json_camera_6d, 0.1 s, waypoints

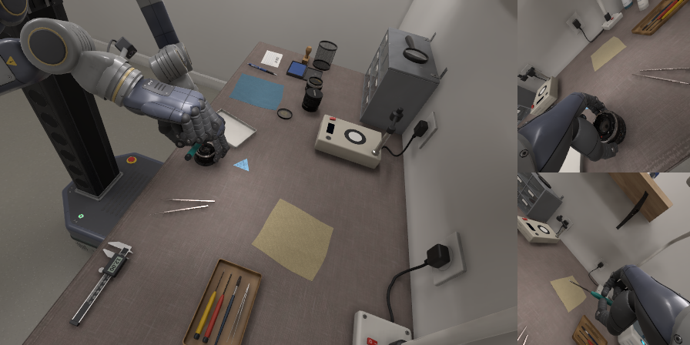R -99 -46 487, 28 75 60, 96 -18 -22, 0, tips 18 35 107, 19 54 109, 7 45 64, -10 43 57, -22 42 52. L -145 -59 772, -16 64 76, -90 -41 16, 57, tips 15 -9 124, 24 -82 126, 6 -80 125, -10 -40 66, -22 -39 59. Camera 596, 16 -64 -75
{"right": {"position": [-0.099, -0.046, 0.487], "rotation": [0.054, -0.640, 0.767, 0.958, -0.184, -0.221], "gripper": 0.000, "thumb": [0.018, 0.035, 0.107], "index": [0.019, 0.054, 0.109], "middle": [0.007, 0.045, 0.064], "ring": [-0.010, 0.043, 0.057], "little": [-0.022, 0.042, 0.052]}, "left": {"position": [-0.145, -0.059, 0.772], "rotation": [-0.411, 0.654, -0.636, -0.898, -0.410, 0.159], "gripper": 0.057, "thumb": [0.015, -0.009, 0.124], "index": [0.024, -0.082, 0.126], "middle": [0.006, -0.080, 0.125], "ring": [-0.010, -0.040, 0.066], "little": [-0.022, -0.039, 0.059]}}

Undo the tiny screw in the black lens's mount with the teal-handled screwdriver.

{"right": {"position": [-0.099, -0.046, 0.488], "rotation": [0.054, -0.639, 0.768, 0.958, -0.184, -0.220], "gripper": 0.000, "thumb": [0.018, 0.040, 0.105], "index": [0.020, 0.050, 0.106], "middle": [0.007, 0.045, 0.064], "ring": [-0.010, 0.043, 0.057], "little": [-0.022, 0.042, 0.052]}, "left": {"position": [-0.146, -0.059, 0.772], "rotation": [-0.411, 0.654, -0.636, -0.898, -0.409, 0.159], "gripper": 0.039, "thumb": [0.019, -0.054, 0.112], "index": [0.022, -0.059, 0.121], "middle": [0.006, -0.059, 0.119], "ring": [-0.010, -0.040, 0.060], "little": [-0.020, -0.039, 0.055]}}
